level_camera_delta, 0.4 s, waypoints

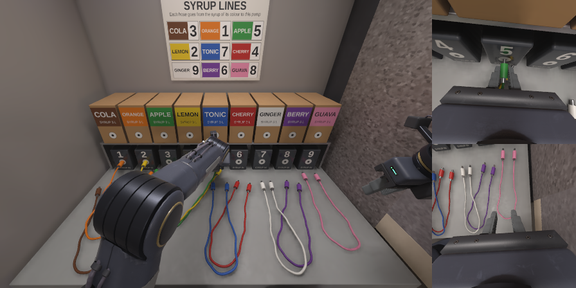R 386 296 279, 0 91 42, 100 0 0, 30. L -2 455 575, 0 78 63, 100 0 0, 17. Base. Head 0 31. Camera 514, 0 52 86, 100 0 0

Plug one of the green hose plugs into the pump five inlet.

R500500500500500500500 L499500512500500500483 E500501
